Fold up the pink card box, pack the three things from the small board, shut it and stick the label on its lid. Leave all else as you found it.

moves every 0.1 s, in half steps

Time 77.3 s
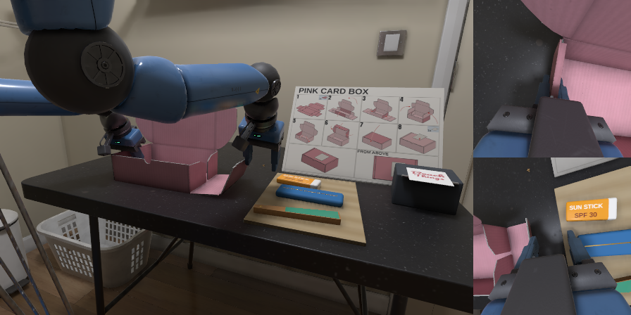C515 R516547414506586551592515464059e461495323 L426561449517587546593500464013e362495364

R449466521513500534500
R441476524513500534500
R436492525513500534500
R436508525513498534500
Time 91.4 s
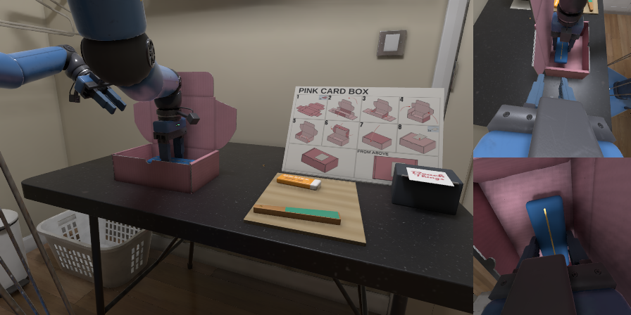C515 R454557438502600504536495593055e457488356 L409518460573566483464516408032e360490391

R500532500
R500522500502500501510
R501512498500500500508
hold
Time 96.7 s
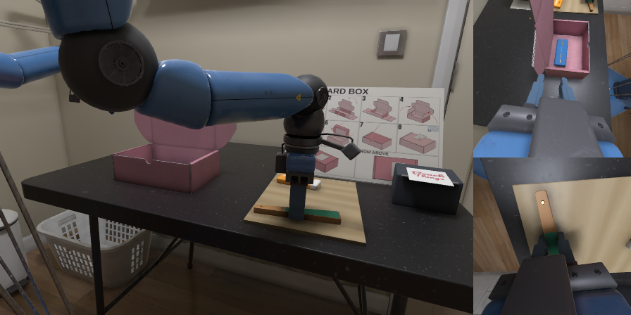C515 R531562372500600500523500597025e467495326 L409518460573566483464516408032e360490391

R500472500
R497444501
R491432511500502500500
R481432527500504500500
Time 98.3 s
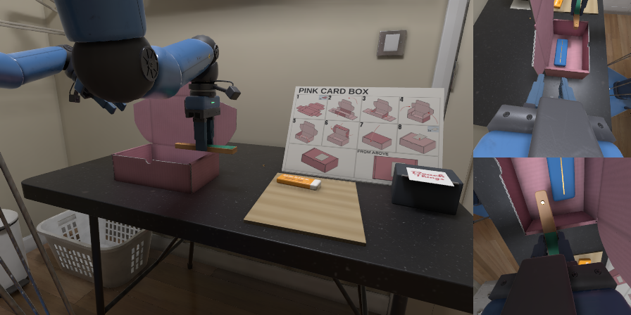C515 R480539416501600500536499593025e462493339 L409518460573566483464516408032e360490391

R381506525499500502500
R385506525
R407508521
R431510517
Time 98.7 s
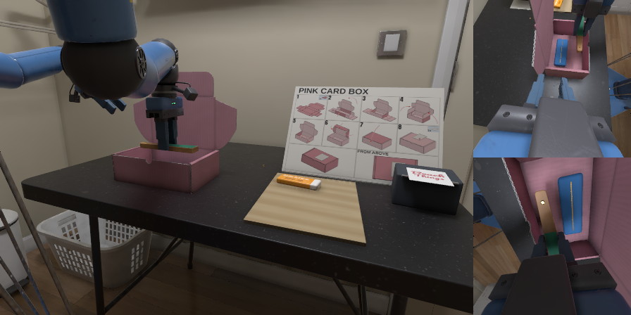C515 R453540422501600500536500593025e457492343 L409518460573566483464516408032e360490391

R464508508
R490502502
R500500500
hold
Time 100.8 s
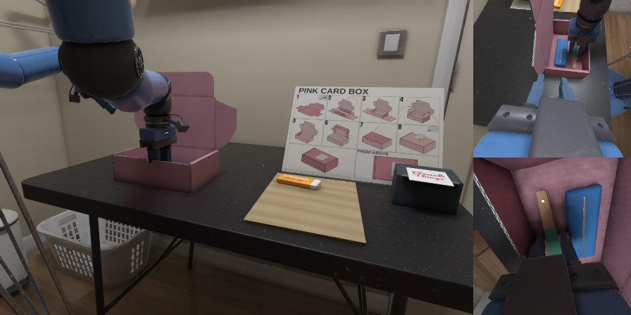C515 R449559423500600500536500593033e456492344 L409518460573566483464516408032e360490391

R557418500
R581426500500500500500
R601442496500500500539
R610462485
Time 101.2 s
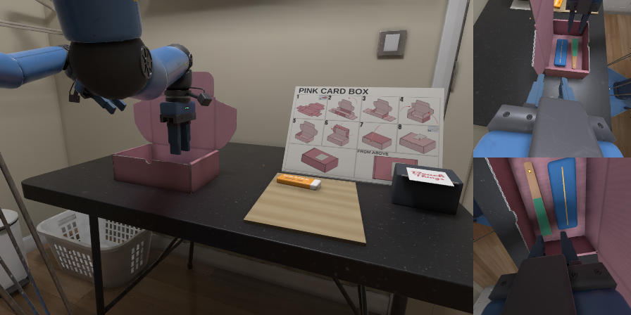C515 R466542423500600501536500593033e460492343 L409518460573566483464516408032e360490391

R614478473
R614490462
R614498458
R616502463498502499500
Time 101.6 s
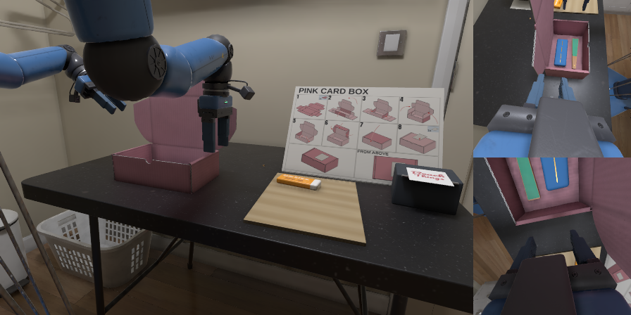C515 R488539417500600500536500593070e465493341 L409518460573566483464516408032e360490391

R617504474498504499500
R619508491501506498500
R620514502501510498500
R622516512499512497500
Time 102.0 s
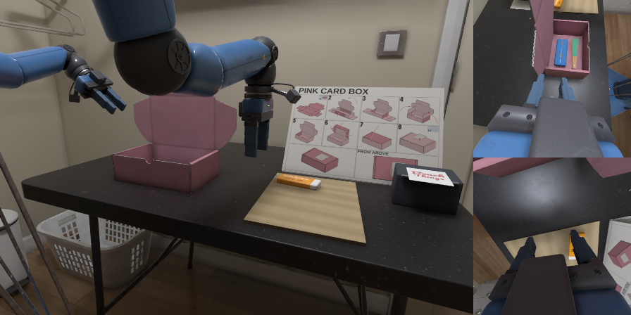C515 R517540413499600501541500591072e474490345 L409518460573566483464516408032e360490391

R620516517499512497500
R611520518501510498500
R596528515501510498500
R559544510
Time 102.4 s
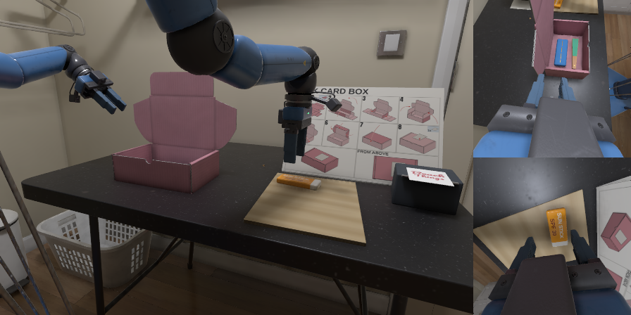C515 R541545416500600500548500587072e489482356 L409518460573566483464516408032e360490391

R523552504
R504536502
R500512500
hold
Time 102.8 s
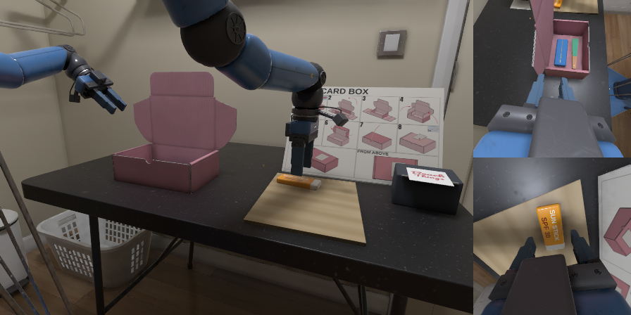C515 R544553417500600500549500587072e492480358 L409518460573566483464516408032e360490391

hold
R499518502500504500500
R499536502
R500540500500502500500
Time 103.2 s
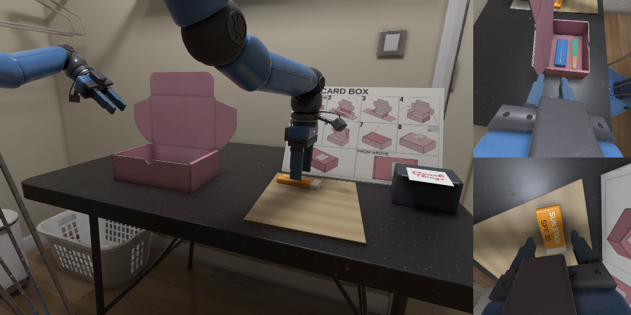C515 R544557417500600500551500586072e492480358 L409518460573566483464516408032e360490391

R500536500500502500500
R500520500
R500504500
hold
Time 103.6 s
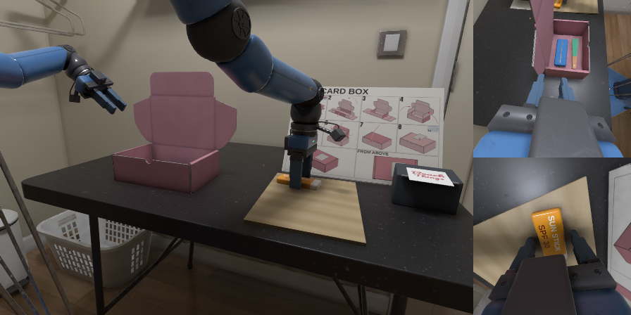C515 R544562417500600500551500586072e493478360 L409518460573566483464516408032e360490391

R498500499500500500471
hold
hold
hold
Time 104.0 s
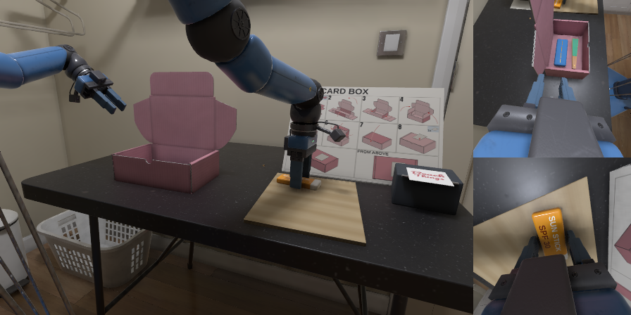C515 R544562417500600500551500586059e493478360 L409518460573566483464516408032e360490391

hold
hold
hold
R500498500500500500495
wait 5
R500472500
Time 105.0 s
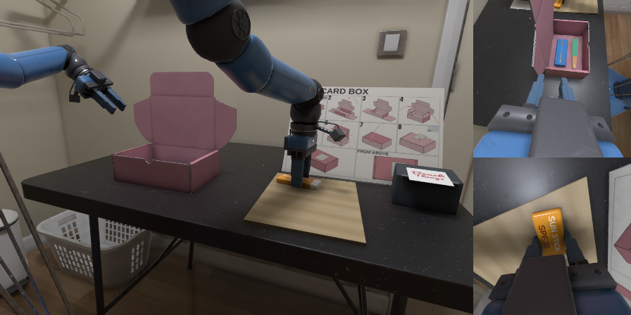C515 R544561417500600500551500586047e493478360 L409518460573566483464516408032e360490391

R498442499
R483428494500498500500
R460428491500494500500
R426442484499490502500
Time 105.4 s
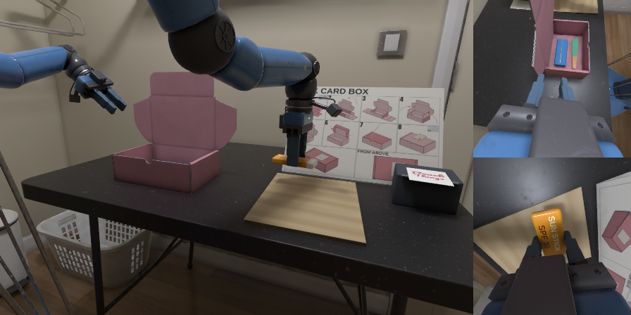C515 R540548416501600501550499587047e488483355 L409518460573566483464516408032e360490391

R394462476499486502500
R379474476499486502500
R374478482499486502500
R374482497500488500500
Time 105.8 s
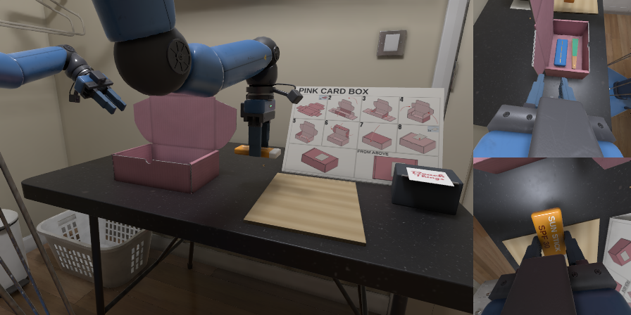C515 R512540412501600501539499592047e473491344 L409518460573566483464516408032e360490391

R374490515500492500500
R378496536502496501500
R382502551
R384504557504498502500
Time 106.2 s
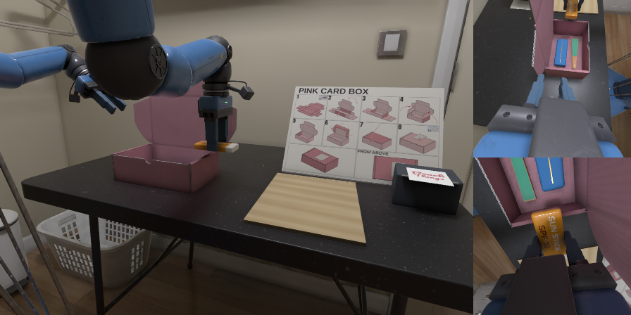C515 R485539420502600502537498593047e465492342 L409518460573566483464516408032e360490391

R385504559
R385502559503500499500
R388504557504500500500
R406508547
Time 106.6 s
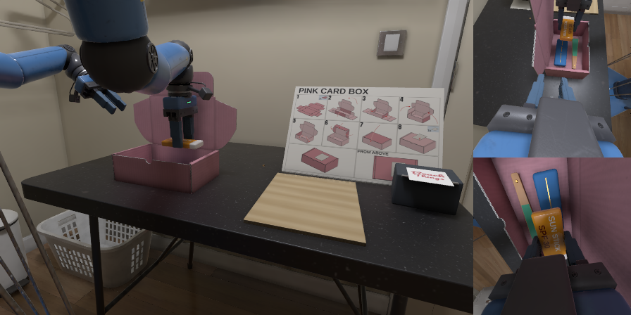C515 R464540432502600504536495593047e459490350 L409518460573566483464516408032e360490391

R431510535502500501500
R463506518
R489502506
hold
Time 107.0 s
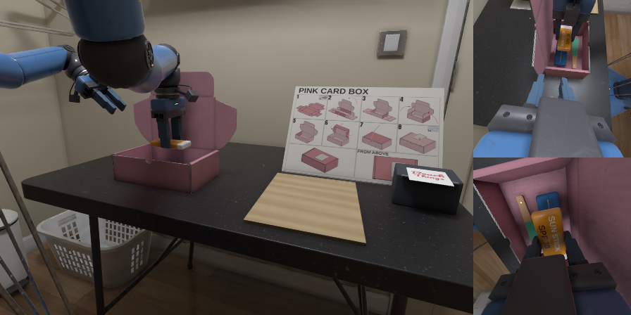C515 R454541436502600505536495593047e457489354 L409518460573566483464516408032e360490391

hold
hold
hold
R499526502
R499556502
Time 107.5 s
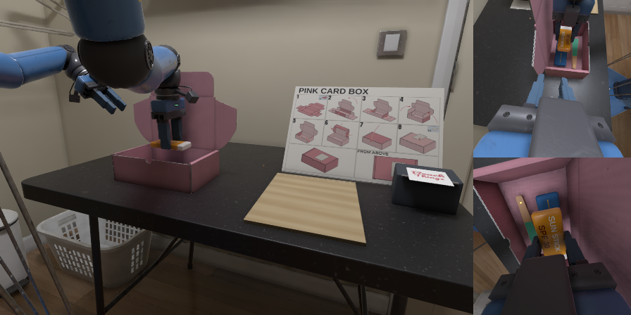C515 R454544436502600505536495593047e457489354 L409518460573566483464516408032e360490391

R499566502
R500560500
R500546500
R500532500502500501510
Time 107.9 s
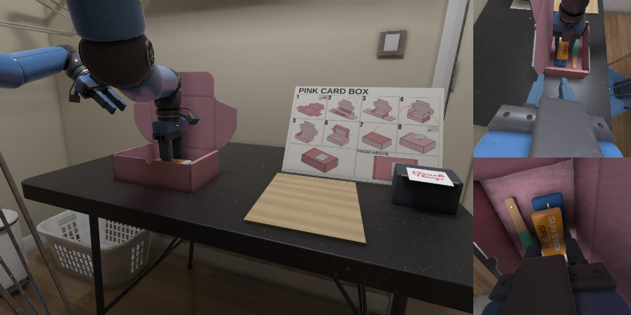C515 R454557437502600505536495593047e457489355 L409518460573566483464516408032e360490391

R500514500502500501508
hold
hold
hold
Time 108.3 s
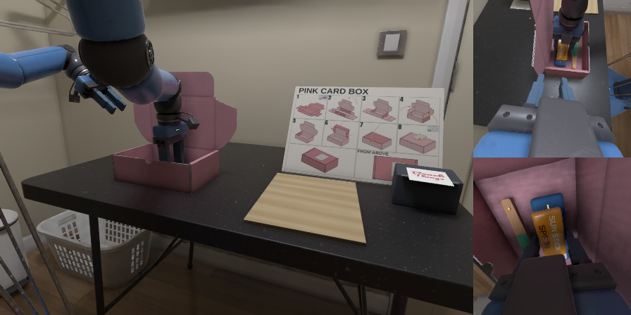C515 R454559437502600505536495593055e457489355 L409518460573566483464516408032e360490391

hold
hold
hold
R498472495
R501440489
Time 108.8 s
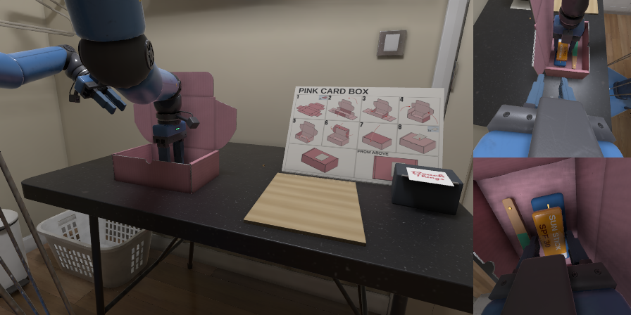C515 R454557436502600505536495593055e457489354 L409518460573566483464516408032e360490391

R518418475497500501500
R542408460495500502479
R566414453498498508500
R582428456505496518500
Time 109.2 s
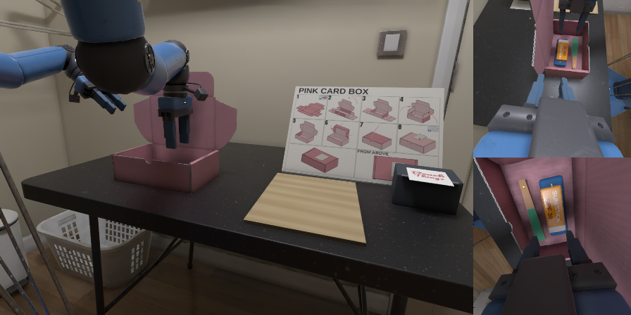C515 R462538429499600505536496593055e459491347 L409518460573566483464516408032e360490391

R585448468514496531500
R583462483524494539500 L502500501
R579470490527494541500 L505502504
R576472493529494542500 L508502510497500501500
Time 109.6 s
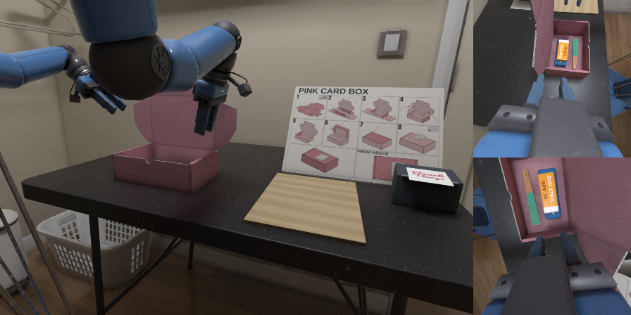C515 R481528424471594520533491594034e467492341 L409518460573566483464516408032e360490391

R576472493529494542500 L512504517
R577470496529494542500 L517504521497500503500
R575470510523496541500 L517506521497500503500
R569474527516498538500 L516506523497498503500
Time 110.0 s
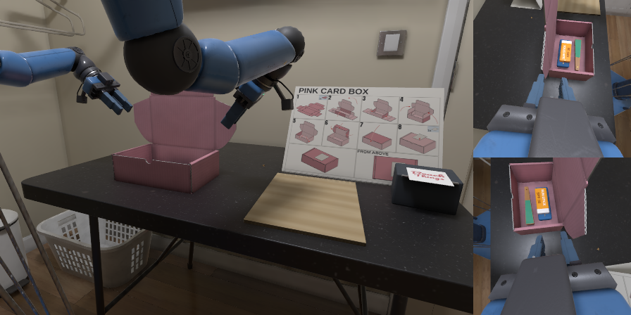C515 R497522424443574536534482592034e479490344 L413519464572567481464513408032e362488396

R548484544502498525500 L513504519496498500500
R522494552488500512500 L509502513497500501500
R504498535489500504500 L504502506
R499498513 L499500502500500500500
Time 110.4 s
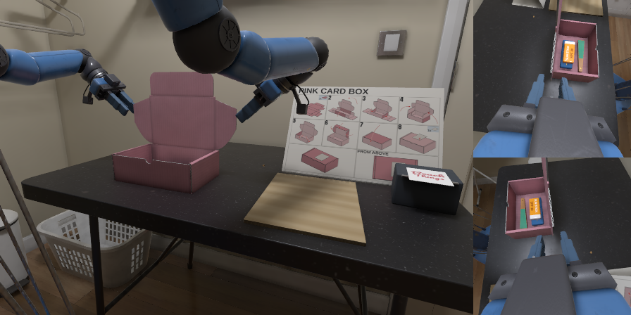C515 R504520433433566534535489593034e490483354 L415520467571567480464510407032e363486400

R498498499
hold
hold
hold
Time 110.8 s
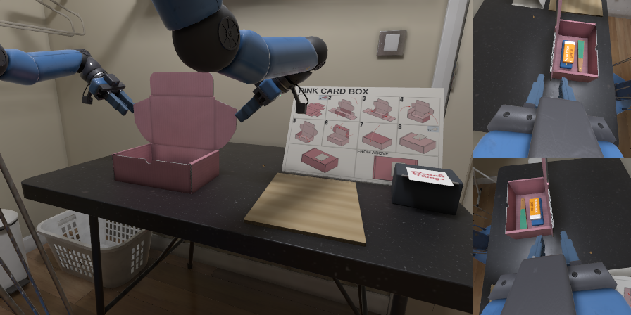C515 R504520433433567533535489593034e489483354 L415520467572567480464511407032e363486400

hold
R500502500
L500498500
hold
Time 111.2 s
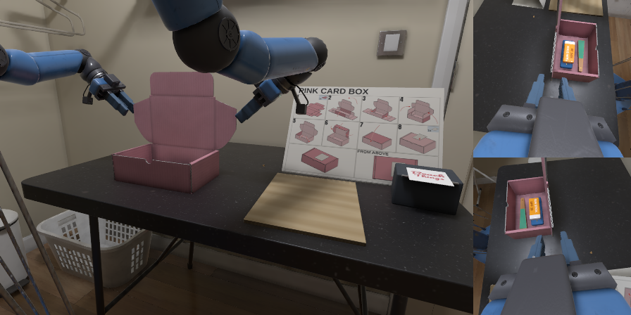C515 R504520433433567533535489593034e489483354 L415520467572567480464510407032e363486400

hold
hold
R488510508490500502500 L510510498492500503500
R475520515484500506500 L520522494484498506500
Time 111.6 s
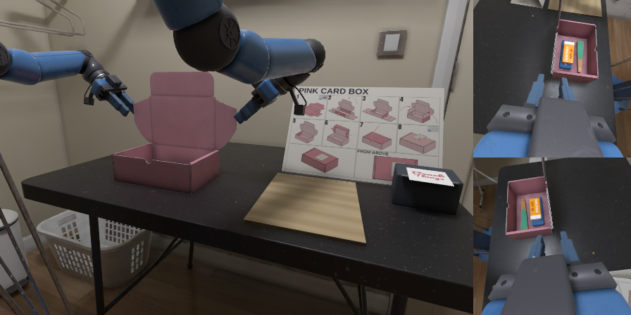C515 R502522434432567530535494593034e490482356 L416521467571567477464506407032e363485401

R468528518487500505500 L529530489485498504500
R467532515490500502500 L534534487492500503500
R466532513495500502500 L533532486497500503500
R469528510497500501466 L527526488497500501468
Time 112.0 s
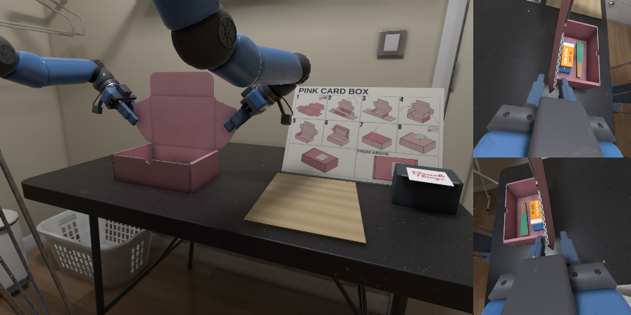C515 R496528438431567526536500593034e488481359 L423528465569567474465500406032e366484402

R480516504 L515516491
hold
hold
hold
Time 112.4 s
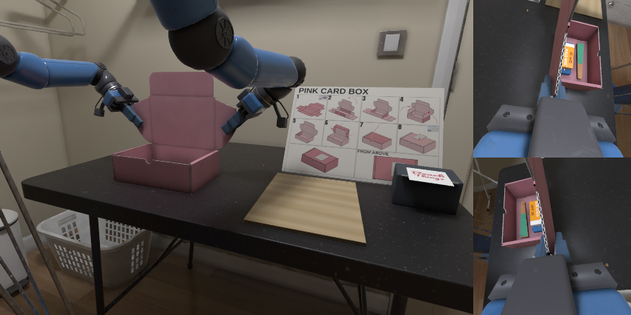C515 R493530438431567526535501594010e487481359 L425530464569567473465499406007e367484402

hold
hold
hold
L500498500500498500500
R501500498500508500500 L499500497500492500500
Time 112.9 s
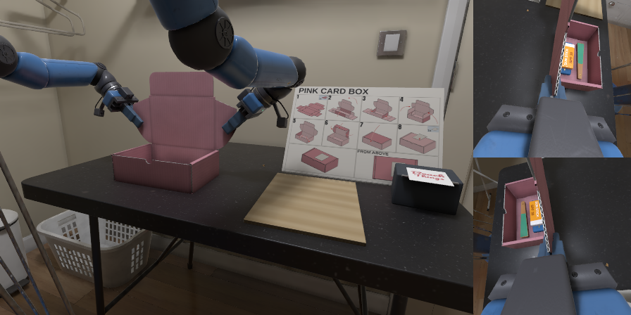C515 R493530438431567525535501594006e487481359 L425530464570567474465499406007e367485401

R498500495500518500500 L498498495500484500500
R495500491502528501500 L498498490500472500500
R494500489502536501500 L497498488500462500500
R492500488500546500500 L499500484499454502500
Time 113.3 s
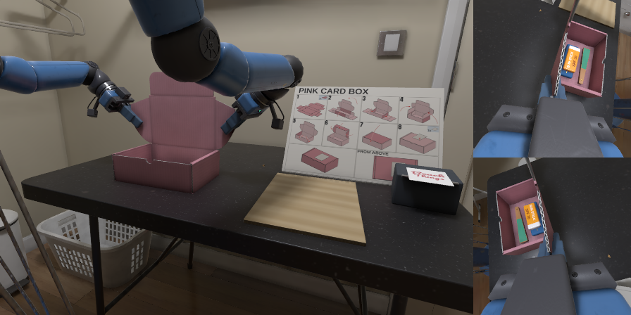C515 R492530437437567539553501585006e481487350 L424530462573567488485499401007e364490391

R491500487500554500500 L500500485499448502500
R488500488500556500500 L501500483500444500500
R485500489500558500500 L504500482499442502500
R484500491500560500500 L506500483499442502500
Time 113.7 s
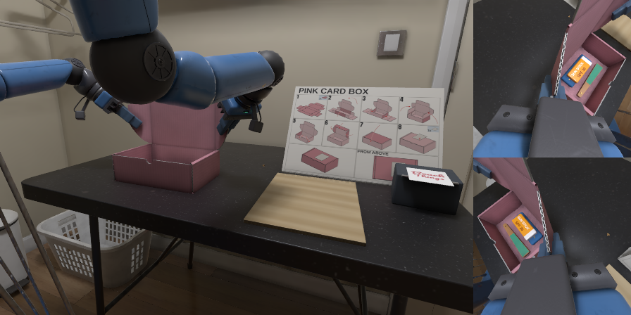C515 R490530434459568561584501555006e468494333 L425530459571567519527499404007e361495370

R484502493500558500500 L507502484499442502500
R483502494501558498500 L509502484499442502500
R482502496500558500500 L511502485499442502500
R483502499500556500500 L512502488499444502500
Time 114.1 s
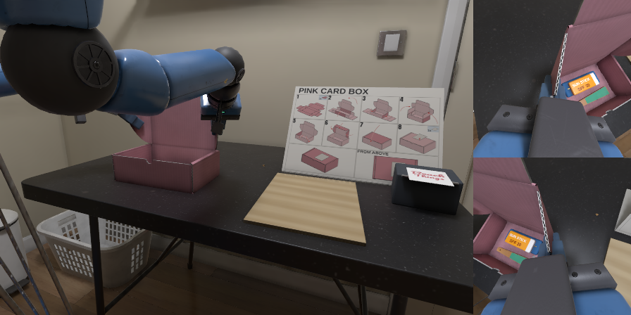C515 R486530433491568573599500513006e457495318 L426530455555567549567500425007e356495356

R484504501500554500500 L511502490499448502500
R486504502500550500500 L512502492499452502500
R485504504500544500500 L513502495499456502500
R489502504500536500500 L511502496497462501500
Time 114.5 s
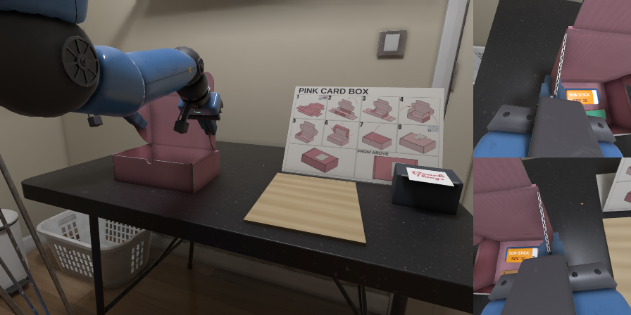C515 R483530433516567572598500478006e457495313 L429530453536567565588500452007e355495356

R492504503500528500500 L508502497500470500500
R494504499505518498500 L504502495504482500500
R495506496511508496500 L499506493511492496500
R496510489521502492500 L494510489521498492500
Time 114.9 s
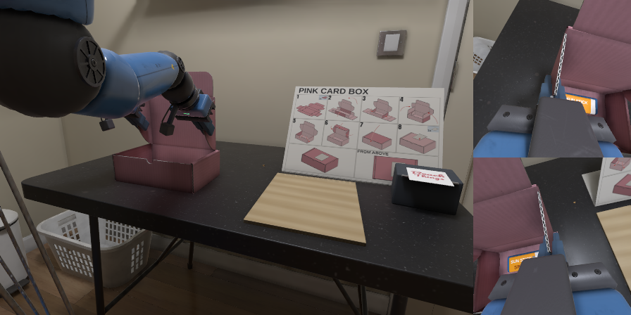C515 R482530433531563571592500460006e457495311 L430530452524563574595500470007e355495357

R496514485529500489500 L492512483529500489500
R495516482533500486500 L492514483531500490500
R497516483531500486500 L493514486531502490500
R498516486527498488500 L494514489528504491500
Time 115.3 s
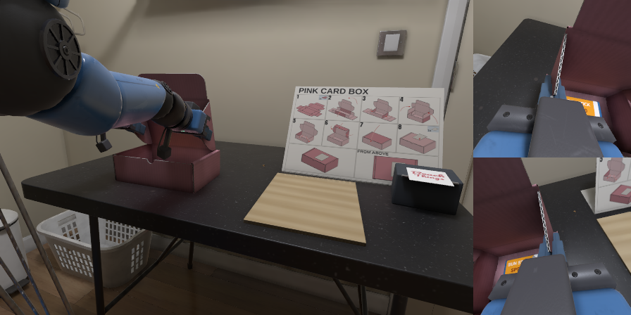C515 R481533429535542584592501461006e457494302 L429533449529542586595499469007e348495352

R498514490522498490500 L495512491523502493500
R499512493518498490500 L494512493519502493500
R499512493517498492500 L496510494516502494500
R501510494515500491500 L496510494515502496500
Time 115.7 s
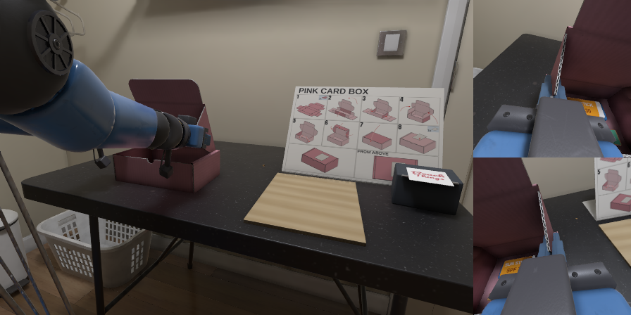C515 R480535428535527590593501463006e458493300 L428535447533527591594500466007e346494351

R501510494512500492500 L496508494513502495500
R500508496507498494500 L497506497510502498500
R501504498503498497500 L499504497
hold
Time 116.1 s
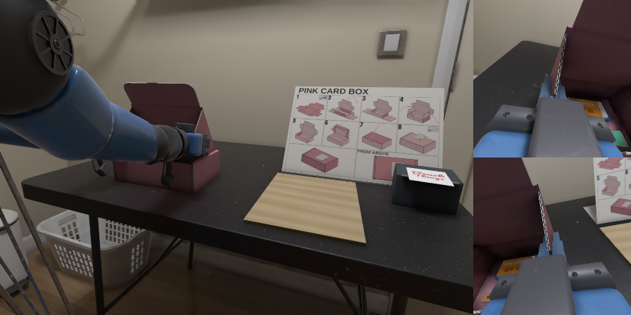C515 R480537426534517592594500465006e457493300 L427537446534517592594501465007e346494352

L500502500498500499500
hold
hold
L500500500498500499520
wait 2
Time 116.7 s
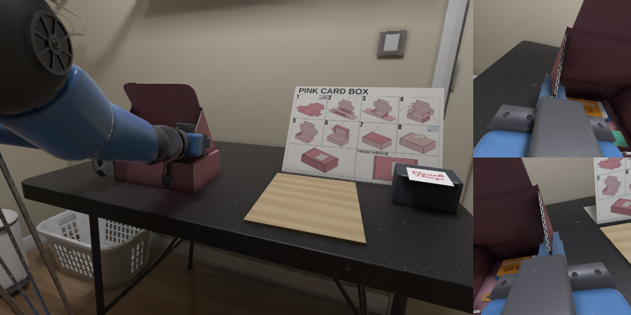C515 R480537426534517592594500465006e457493300 L427537446534517592594500465012e346494352

hold
hold
hold
L495498487
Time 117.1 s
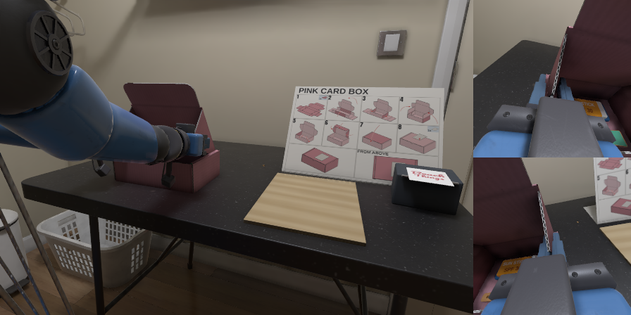C515 R480537426534517592594500465006e457493300 L427537446534518592594500465027e346494351

L485492460
L475486434500502504518
L467482419500506509500
L464476435501504518500
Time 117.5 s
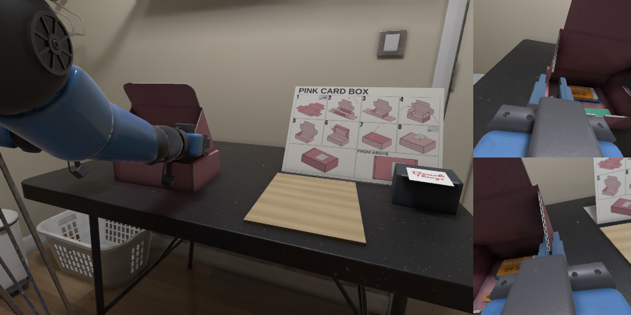C515 R480537426534517592594500465006e457493300 L421534431536520591593505463027e334492348

L463468474503496532500
L465464508502488543500
L467464520501484547500
L468464521496486547500
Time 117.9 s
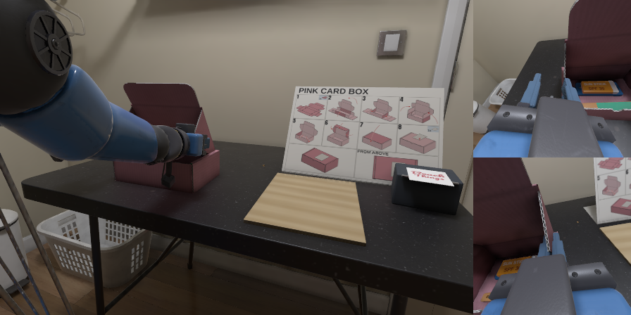C515 R480537426534517592594500465006e457493300 L414527431523527594590530469045e329490348

L467466520490488546500
L465466519484490543500
L468466518481492542500
L478464519480496539500
